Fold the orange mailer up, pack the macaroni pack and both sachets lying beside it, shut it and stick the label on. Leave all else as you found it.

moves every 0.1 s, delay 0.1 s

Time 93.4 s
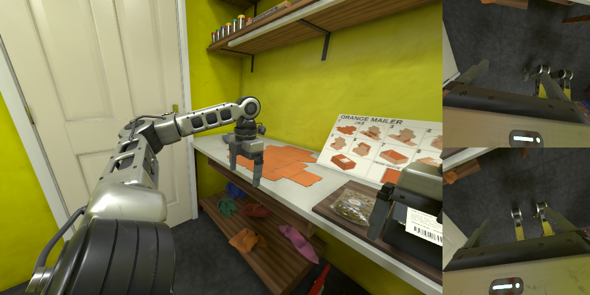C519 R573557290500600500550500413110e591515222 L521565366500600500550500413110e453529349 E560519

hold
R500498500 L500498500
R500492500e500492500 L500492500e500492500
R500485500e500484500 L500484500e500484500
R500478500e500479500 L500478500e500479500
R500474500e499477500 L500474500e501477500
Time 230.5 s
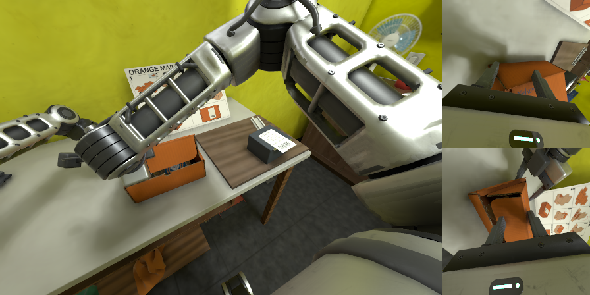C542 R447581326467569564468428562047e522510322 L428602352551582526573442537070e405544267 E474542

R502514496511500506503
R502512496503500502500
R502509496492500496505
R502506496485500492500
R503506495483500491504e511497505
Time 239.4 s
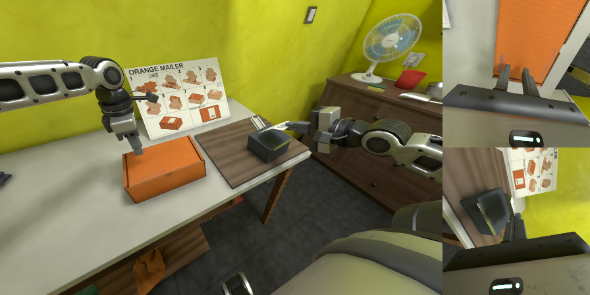C542 R553573357446537575478407530000e625553257 L440585339500600500546500411025e414521272 E474542

R450499510500503500500e494493558
R452498505e492477558
R457499502500502500500e487456561
R457499499500502500500
R454500497500502500500e465441567
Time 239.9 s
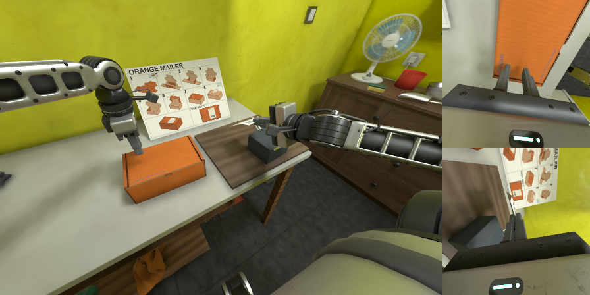C542 R526572362450538578479407531000e618539294 L440584339500600500546500411025e414521272 E474542

R451499494500502501500e455456562
R447501489499502501500e445477558
R446500485e442491550
R447500482500502501500
R449500480500502500500
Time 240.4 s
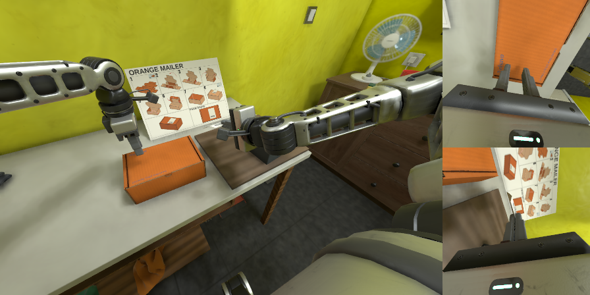C542 R502572357452538579480407532000e596526319 L440585339500600500546500411025e414521272 E474542

R450500478500502500500
R451500476500502500500e430498521
R452501474500502500500e428500513
R454507473500502500500e432507507
R456515474500502500500e435514501
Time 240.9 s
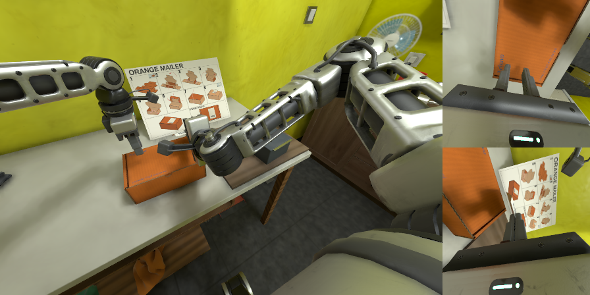C542 R476573345455537581482407533000e559525332 L440585339500600500546500411025e414521272 E474542

R468519481
R485519491
R499521496
R504523495
R504522494 L508502504
